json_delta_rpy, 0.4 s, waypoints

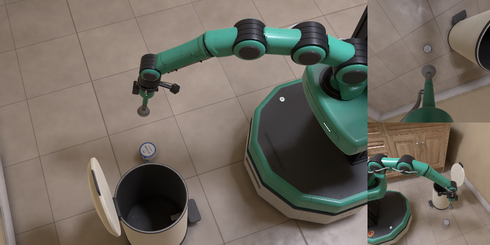R 633 -243 397, 14 -6 -99, 40 92 0, 40. Camera 779 581 1823, -16 -45 -88, -94 33 0

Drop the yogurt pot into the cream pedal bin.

{"arm": {"position": {"x": -2.0, "y": -7.9, "z": -117.0}, "rotation": {"roll": -0.4, "pitch": 0.1, "yaw": -0.6}}}
